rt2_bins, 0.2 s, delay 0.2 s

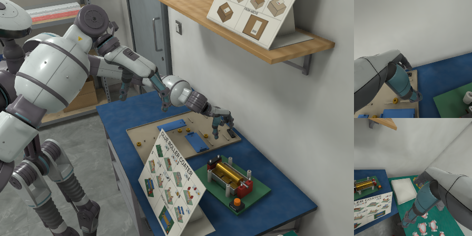R 637 -106 646, 0 0 -100, 100 0 0, 119, tips 21 -14 152, 30 130 154, 6 130 155. L 725 491 133, 17 1 -99, -48 -87 -9, 58, tips 21 -4 154, 21 -111 155, 9 -55 93. Base. Camera 1058 -808 1118, -34 76 -56, 92 38 -6

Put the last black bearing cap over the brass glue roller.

0 128 128 128 128 128 128 0 128 128 128 128 128 128 128 128 128 126 145 128 124 119 173 131 128 128 128 128 128 128 128 128 128 128 128 128
